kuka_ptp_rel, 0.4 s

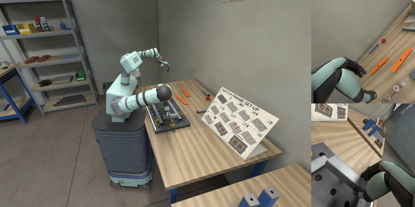R joints 124 40 -97 123 -125 127 -51, 392 -95 65, 0 -1 -100, 33 -94 1, 19, tips 13 24 104, 18 54 105, 4 56 105. L joints 107 128 -59 136 130 -101 88, 361 380 240, 0 0 -100, -94 -34 0, 45, tips 13 -10 104, 17 -67 105, 3 -69 105. Torso joints 163. Base. Camera 428 -992 762, -11 83 -54, 99 9 -5

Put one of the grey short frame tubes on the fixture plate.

R: PTP_REL {A1 -1.25, A2 -0.15, A3 -0.26, A4 -0.03, A5 -0.58, A6 -0.52, A7 1.39}
R: GRIP(4.1)
L: PTP_REL {A1 -0.02, A2 -0.06, A3 -0.01, A4 -0.03, A5 -0.03, A6 0.00, A7 0.02}
L: GRIP(45.6)
